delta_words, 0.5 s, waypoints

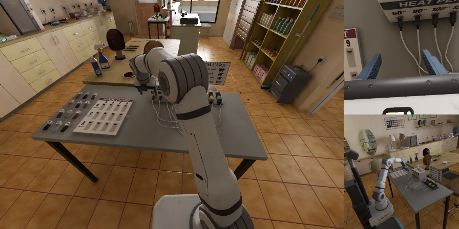R -143 459 667, 4 94 34, 99 -1 -10, 81. Base. Camera 609, 0 69 72, 100 0 0

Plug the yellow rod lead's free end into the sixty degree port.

R left 5 up 36 near 39 tipnear 1 open 1 B500500500
